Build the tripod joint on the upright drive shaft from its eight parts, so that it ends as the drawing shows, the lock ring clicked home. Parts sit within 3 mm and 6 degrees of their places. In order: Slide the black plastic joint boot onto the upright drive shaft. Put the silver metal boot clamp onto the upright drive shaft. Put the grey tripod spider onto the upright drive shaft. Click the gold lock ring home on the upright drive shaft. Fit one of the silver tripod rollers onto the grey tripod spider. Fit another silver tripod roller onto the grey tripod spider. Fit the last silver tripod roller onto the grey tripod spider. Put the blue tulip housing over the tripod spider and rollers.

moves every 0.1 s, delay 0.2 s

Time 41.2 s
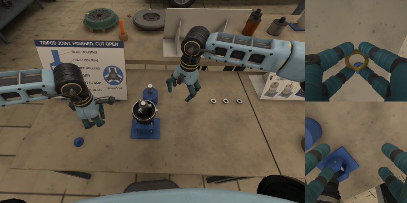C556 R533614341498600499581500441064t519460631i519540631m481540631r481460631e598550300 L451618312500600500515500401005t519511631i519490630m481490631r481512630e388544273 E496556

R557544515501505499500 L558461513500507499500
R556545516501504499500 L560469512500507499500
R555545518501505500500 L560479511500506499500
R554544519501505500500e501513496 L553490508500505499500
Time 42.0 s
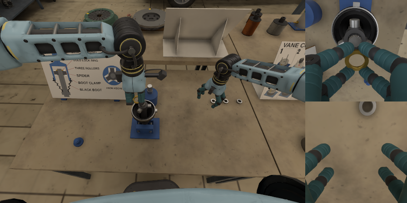C556 R571644352499600499574500432064t519460631i519540631m481540631r481460631e607560292 L488598321499600499501499400005t519511631i519490630m481490631r481512630e418535295 E496556

R509507504
hold
hold
hold
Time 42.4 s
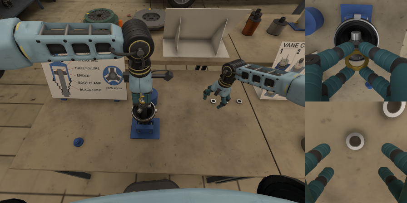C556 R582653358499600500572500431064t519460631i519540631m481540631r481460631e605564292 L493599321500600499500499400005t519511631i519490630m481490631r481512630e421535296 E496556

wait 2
R498498499
R497498499 L497500499
R497498499
R497498499
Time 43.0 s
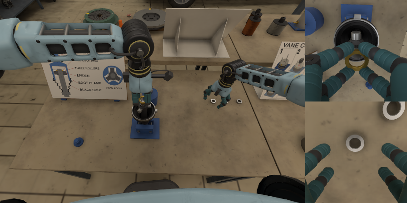C556 R583653358499600500572501431064t519460631i519540631m481540631r481460631e605564292 L493599321500600499500499400005t519511631i519490630m481490631r481512630e421535296 E496556

hold
hold
hold
R499501499t500509500i500492500m500492500r500508500 L499502498
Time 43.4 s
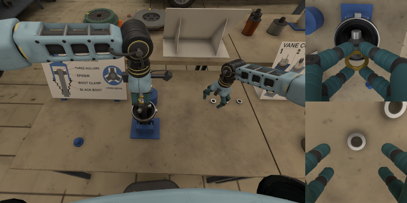C556 R582653358499600500572501431064t519460631i519540631m481540631r481460631e605563293 L492599321500600499500499400005t519511631i519490630m481490631r481512630e420535296 E496556

R499503499t500512500i500488500m500488500r500512500 L498505498
R500506498t500512500i500488500m500488500r500512500 L498509499
R500508498499500499500t500503500i500495499m500496499r500505499 L499511499
R500509498t500505500i500492499m500493499r500507499 L499511499
R499510499t500501500i500497500m500497500r500503500 L499509499
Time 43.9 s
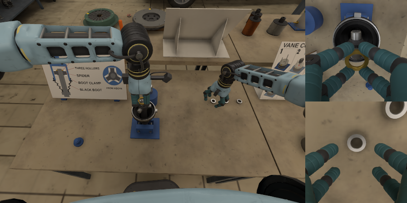C556 R582655358500600500572501431043t519471631i519530631m481530631r481470631e604564293 L492601321500600499500499400005t519511631i519490630m481490631r481512630e420536296 E496556

R499509499t500505499i500493499m500493499r500507499 L499507499
R499509499t499500500i500501500m500500501r500500501 L499505498
R499507499m500501500
R499505498t500499501i500503501
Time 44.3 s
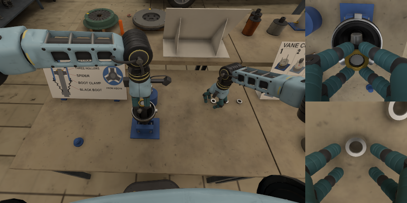C556 R582658358500600499572499431034t519474630i519525630m481525631r481475630e602566294 L492605321500600499500499400005t519511631i519490630m481490631r481512630e420538296 E496556

R500502499r500499500
Rm500501500r500498500
Rt500499500
Rr500498500
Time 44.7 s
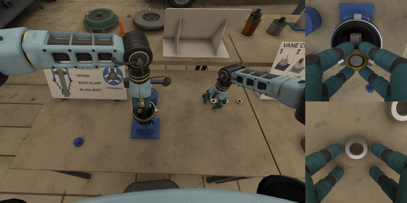C556 R582660358500600500572500431037t518474631i519527631m481527631r481474631e602567294 L492605321500600500500500400005t519510631i519489630m481490631r481512630e421538297 E496556

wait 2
Lt500499499i500503499m500503498r500498499
L500498499t500504500i500497500m500497500r500503500
Rr500498500 L500496499t500507500i500493500m500492500r500506501
Rr500498501 L500494499t499507500i500493500m500492500r500506501
Rt501499501 L499493500500500501500t499506500i500494500m500493500r500506501
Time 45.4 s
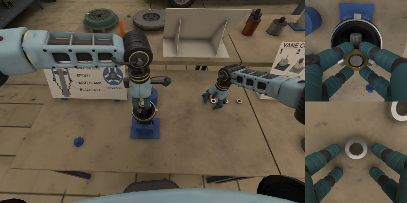C556 R582660358500600500572500431037t518473631i519527631m481527631r481473631e602567294 L492605321500600500500500400007t519512631i519488631m481489631r481512630e421538297 E496556

Rr500498501 L499493500t500502500m500497500r500503500
L500494500i500499500r500501500
hold
Rt500498500
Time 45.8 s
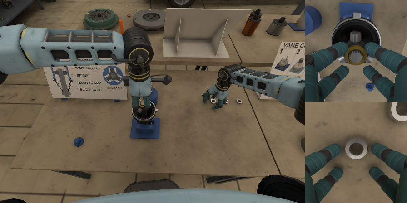C556 R582660358500600500572500431037t519473631i519527631m481527631r481473631e602567294 L492603321500600499500499400021t518519631i519482631m481482631r481518631e421537297 E496556

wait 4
L500500500
hold
hold
hold
Ri500501500 Lt500496500i500504500m500505500r500495500
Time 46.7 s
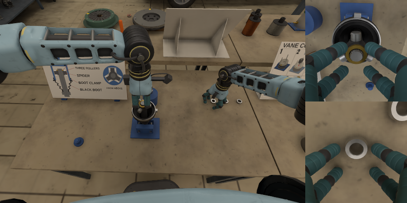C556 R582660358500600500572500431038t519472631i519527631m481527631r481473631e602567294 L493602322499600499500499400021t519518631i519481631m481482631r481518631e421537297 E496556

L500500499
Rt499500501r500499500 Lt500496500i500504500
Lt500496500i500504500m500505500r500495500
Lt500496500i500504500m500505500r500495500
R500502498 Lt500496500i500504500m500505500
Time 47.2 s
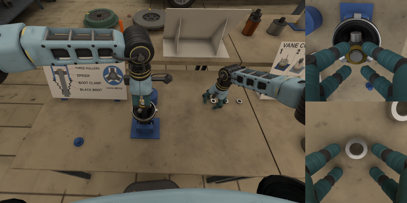C556 R582660358500600500572500431038t519473631i519527631m481527631r481473631e602567294 L493602322499600499500499400013t519514631i519485631m481486631r481514631e421537297 E496556

Rr500501500 Lt500496500i500504500m500505500r500495500
Rt500499500i500499500 Lt500496500i500504500m500505500r500495500
Lt500496500i500504500m500505500r500495500
Lt500496500i500504500r500496500
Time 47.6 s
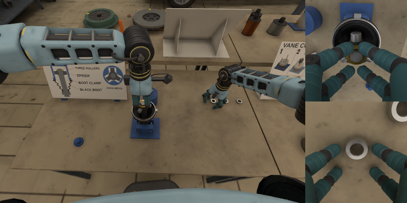C556 R582660358500600500572500431038t518473632i519528631m481527631r481472631e602567294 L493602321499600499500499400005t519510631i519489631m481491631r481509631e421537297 E496556

L500501500t500496500i500504500
L500503500t500498499i500503499m500505498r500495498
Rt501500500 L499505499t500490495i500516492m500518491r500482491
L499508499t500494497i500509496m500511495r500489495
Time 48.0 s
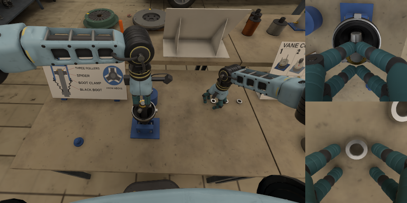C556 R582660358500600500572500431038t518473631i519527631m481527631r481472631e602567294 L493603322499600499500499400000t519506631i519492631m481493632r481507632e421537297 E496556

L499509499t500497499i500505498m500507497r500493497
L499511499t500493497i500510495m500513494r500488494
L499512499t500484491i500524485m500527484r500474484
Rr500501500 Lt500476484i500535473m500537472r500463472
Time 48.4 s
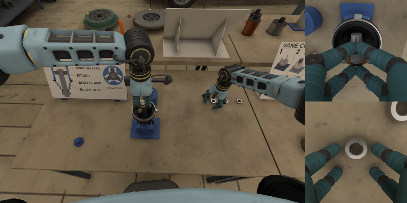C556 R582660359500600500572500431038t519472631i519527631m481527631r481473631e602567295 L493604322499600500500500400000t519505631i519493631m481494631r481505631e421538297 E496556

Ri500501500 L499511499t500476484i500535473m500538471
Rt499501500 L499508499r500464472
L499505499
L499502499
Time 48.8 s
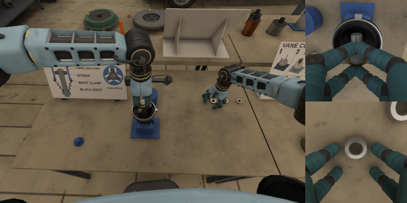C556 R582660359500600500572500431038t519472631i519527631m481527631r481473631e601567295 L493604322499600500500500400000t519504630i519495630m481495630r481504630e422538298 E496556

Rr500501500 L499501499
Rt500501500
hold
hold
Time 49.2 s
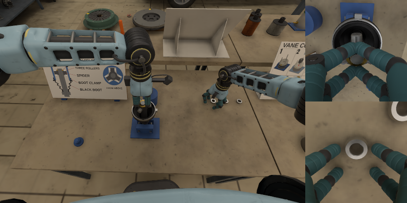C556 R582660359500600500572500431038t518473631i519527631m481527631r481473631e602567295 L493604322499600500500500400000t519504630i519495630m481495630r481504630e422538297 E496556

L499503499
Ri500500501 L499505499
L499508499
L499511499
L499513499
L499514499
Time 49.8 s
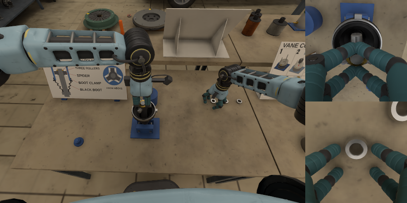C556 R582660358500600500572500431037t518473631i519527631m481527631r481473631e602567295 L493604322499600500500500400000t519504630i519495630m481495630r481504630e421538297 E496556

Ri500502500r500499500 L499513499499500499500
hold
L499510499e499502500
L499506499
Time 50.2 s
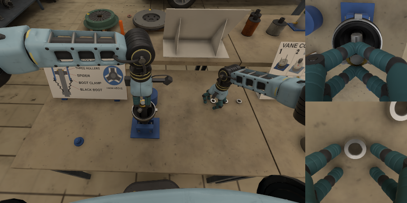C556 R582660359500600500572500431036t518473631i519526631m481527631r481473631e601567296 L493604323499600501500501400000t519504630i519495630m481495630r481504630e422538298 E496556

Ri500503500 L499503499
Rt500499500 L499501499
hold
Ri500502501
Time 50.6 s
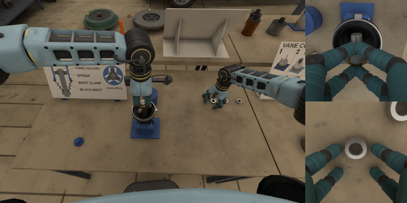C556 R582660359500600500572500431036t518474631i519527631m481527631r481474631e601567295 L493604322499600500500500400000t519504630i519495630m481495630r481504630e422537297 E496556

Rt500498501
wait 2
L499503499
Rt500497500 L499506499
Ri500501500 L499509499t499477485
L499513499
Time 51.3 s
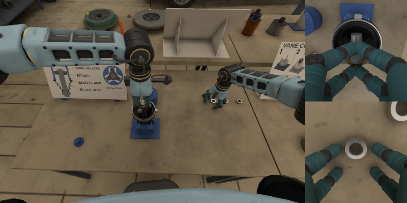C556 R582660358500600500572500431037t518474631i519528631m481527631r481473631e602567295 L493604322500600500500500400000t519504630i519495630m481495631r481504630e421537297 E496556

L499514499
Rr500501500 L499515499
R499502500500500500500i500499500m500499500
Rt500504499i500493499m500494499r500507499 L499514499
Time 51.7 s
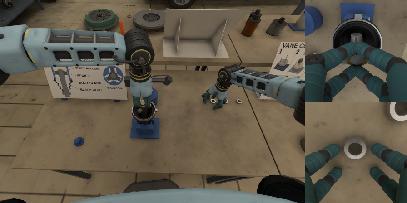C556 R582660359500600500572500431039t518472631i519527631m481527631r481472631e601567295 L493604322499600500500500400000t519504630i519495630m481495630r481504630e422537298 E496556

Rt500505499m500493499 L499511499
L499507499
Rt500499501i500503501m500503501r500497501 L499504499
Ri500505501m500506501r500495501 L499501499
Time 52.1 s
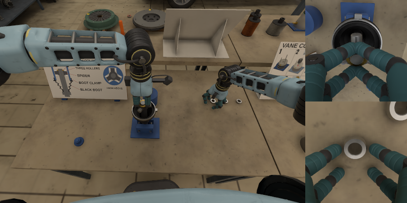C556 R582660359500600500572500430034t518474630i519524631m481524630r481475630e601568296 L493604323499600501500501400000t519504630i519495630m481495630r481504630e422537298 E496556

Rt500497501i500506501r500494501
Rt500497501i500506501m500506501r500494501
Rt500496501i500506501r500495501
Rm500504501
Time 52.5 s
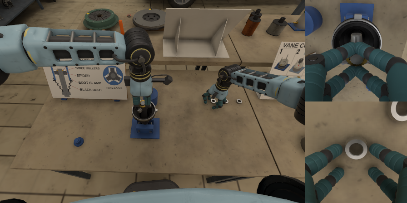C556 R582660358500600500572500431033t518475631i519525631m481525631r481475631e602567295 L493604322499600500500500400000t519504630i519495630m481495631r481504630e422537297 E496556

Rm500504501
L499500499
Rt500497500
hold
Ri500502500
Ri500501500 L499500499
hold
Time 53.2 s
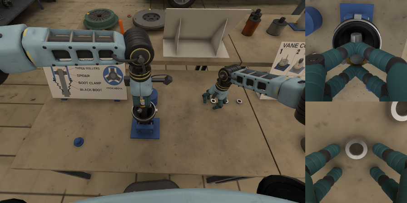C556 R582660358500600500572500431041t518471631i519529631m481527631r481472631e602567294 L493603322500600500500500400000t519504630i519495630m481495631r481504630e421537297 E496556

Rt501500500m500502500r500499500 Lm500537471
Rt500501500 Lt499478485i500533474m500536471r500465472
Ri500499500 Lt500479485m500535471r500466472
Lt500484488i500527479m500529477r500472478
Rt500502500 L499501500t500501496i500507492m500508491r500493492
Lt500519502i500483501m500483500r500517500
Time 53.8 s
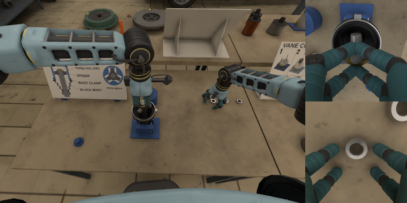C556 R582660358500600500572500431042t519471631i519529631m481528631r481472631e602567294 L493603322500600499500499400000t519504629i519495630m481495631r481504630e421537297 E496556

Ri500498500r500500501 L499499499t500524503i500475503m500475502r500525502
Rt500502500 L499496498m500477503r500523503
Rt500502500i500497500 L499494498500500499500t500510501i500486502m500486502r500514502
Rm500500501 L499495499i500495500m500495500r500505500
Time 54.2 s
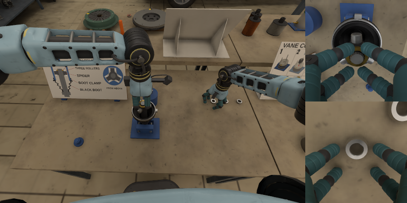C556 R582660358500600500572500431041t519472631i519529631m481528631r481472631e602567294 L493604322500600499500499400017t519518630i519485629m481485630r481515630e421537297 E496556

L499497499t500499500i500500499m500499500r500501500
Rt500499500i500498500 Li500501500m500501500r500499500
Rr500501500 Lm500502500
Ri500501500m500499500 Lt499499500i500501500
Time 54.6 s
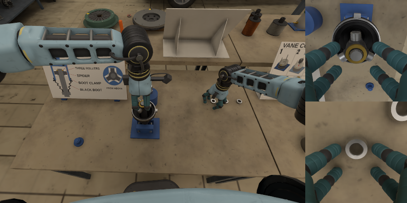C556 R582660358500600500572500431037t519474631i519527631m481528631r481472632e602567294 L492602321501600499500499400040t519528631i519472631m481472631r481528631e420537296 E496556

Ri500501500 Lm500501500
L498500499t500495500i500505500m500505500r500496500
L496500500r500495500
Rm500498500r500502500 L493500500t500495500m500505500
L490501500t500495500i500505500m500505500r500495500
L489501499501500501500t500495500i500505500m500505500r500495500
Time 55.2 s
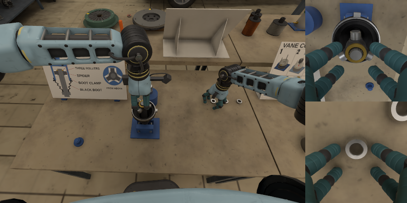C556 R582660358500600500572500431038t519473631i519527631m481528631r481472631e602567294 L492602321501600499500499400032t519524631i519476631m481476631r481525631e420537296 E496556

L490502499t500492498i500512497m500512497r500488497
Rm500497499r500502499 L493503499t500499500i500502500m500502500r500498500
Rr500503499 L496503500r500499500
Lt500502501i500497501r500503501
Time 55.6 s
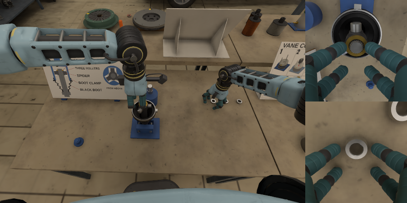C556 R582660358500600500572500431038t519473631i519527631m481528631r481472631e602567294 L489602321500600500500500400022t519519631i519480631m481481631r481520631e417537295 E496556

Rr500501500 L499501499
Rm500501500r500499500 L500501499
hold
hold
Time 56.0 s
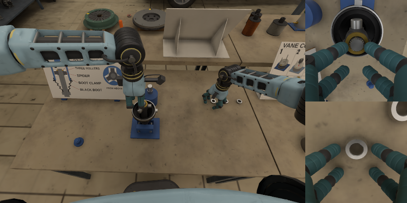C556 R582660358500600500572500431038t519473631i519527631m481526631r481474631e602567294 L488603322500600500500500400019t519518631i519482631m481483631r481517631e417537295 E496556

hold
L500501499
L500504499
Rt500501500 L499507499
L499508499
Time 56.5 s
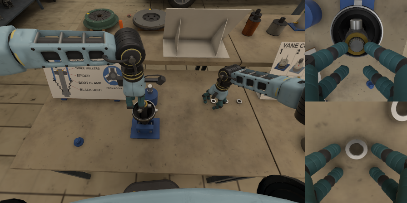C556 R582660358500600500572500431038t519473631i519527631m481527631r481473631e602567294 L488604322500600500500500400019t519518631i519482631m481482631r481518631e417537295 E496556

L499509500
L499509500
L499509500
L499510500t500501501i500501501
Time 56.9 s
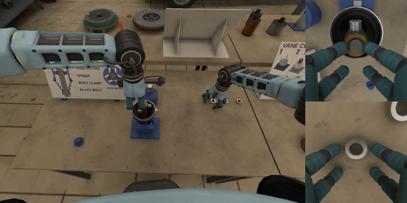C556 R582660359500600500572500431038t519473631i519527631m481527631r481473631e602567295 L488605322500600500500500400019t519517631i519482631m481482631r481518631e417538296 E496556

Rt500501501i500501501
Rm500500501 L499510500
L499511500i500502501
Li500504500
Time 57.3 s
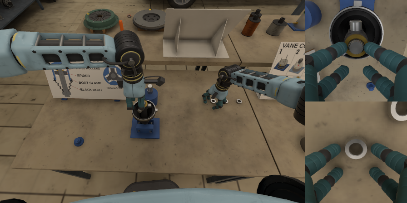C556 R582660359500600500572500431037t519473631i519527631m481527631r481473631e601567295 L488605322501600500500500400021t519518631i519480631m481482631r481518631e416538296 E496556

L500507500t500495499i500508498m500505499r500495499
L500507500t500490496i500514495m500510496r500491497
Rt499500500i500501500 L499507500r500491497
Lt500489497i500515495m500508497r500492497
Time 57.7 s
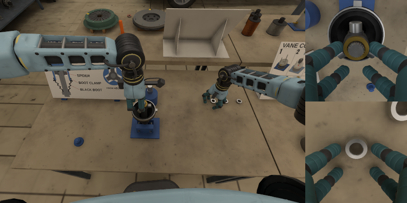C556 R582660359500600500572500431037t519473632i519527631m481527631r481473631e602567295 L488607322501600500500500400031t519523632i519476633m481483631r481517631e417539296 E496556

Lt500488497i500517495m500505498r500495498
Rt500500499m500500499 Lt500487497i500518495m500505499r500495498
Lt500486496i500519494m500505498r500496498
L499500500500500500500t500485496i500520494m500505498r500495498
Rm500501500 Li500522493m500506497r500494497
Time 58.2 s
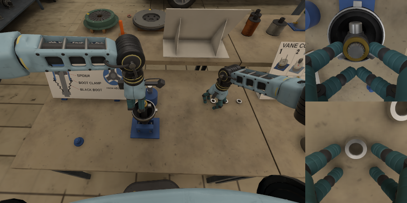C556 R582660359500600500572500431038t518473631i519527631m481527631r481473631e601567295 L488607322501600500500500400030t519522631i519477632m481493627r481507627e417539296 E496556

Ri500502500 Lt500484495i500523492m500507497r500493497
Rr500499501 Lt500483495i500525491m500508496r500492496
hold
L500500499500500500500t500482494i500527490m500510495r500490495
Rm500500501 Lt500481493i500528489m500511494r500489494
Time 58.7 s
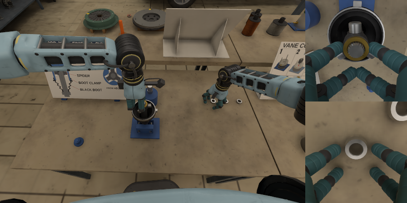C556 R582660358500600500572500431038t518473631i519527631m481527631r481474631e601567295 L488607322501600500500500400029t519522631i519477632m481495627r481506627e417539295 E496556

Lt500480493i500529488r500488494
Ri500501501r500498501 Li500531487m500512493r500488493
Rt500507500i500493500m500492500r500507500 Lt500486496i500521493m500507496r500492496
Rt500511500i500488500m500488500r500512500 L499500500t500497499i500505499m500500499r500500499
Rt500511501i500488500m500488500 Lt500502500i500498500m500496500r500504500
Rt500501500i500497499m500497499r500503499 Lt500504500i500496500m500495501r500506501
Rt500502499i500494498m500496498r500503498 Lt500506500i500494500m500489502r500511502
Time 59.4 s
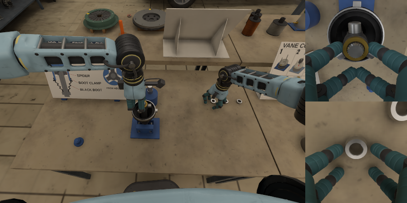C556 R582660358500600500572500431033t518476631i519526631m481525631r481475631e602567294 L488607321501600500500500400029t519522631i519477632m481495627r481506627e417539295 E496556

Lt500517500i500484499m500475504r500524504
Rt500505499i500490498m500494499r500506499 Lt500516500i500488499m500476503r500523503
Lt500507500i500494499m500481502r500519502
Lm500489501
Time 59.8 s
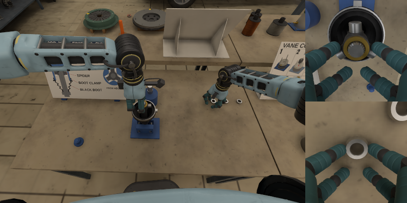C556 R582660358500600500572500431025t518480631i519522631m481517630r481483630e602567294 L488607322501600500500500400044t519530631i519470632m481484629r481517629e417539295 E496556

Lt500497500
R500501499 Lm500497500
R500500499 L500503500m500499500
R500498499 L499505500500500501500
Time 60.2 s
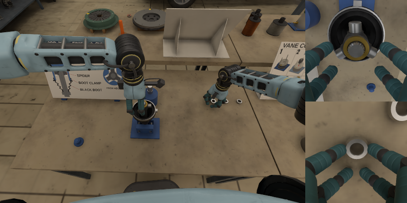C556 R582660358501600500572500431025t518481631i519522631m481512630r481488629e602567294 L488607321501600500500500400058t519537631i519463631m481465631r481535631e417539295 E496556

R499493498
R495486496499501502500 L499501499
R487477492496503505500 L499499498
R477470488492506509500 L499497498
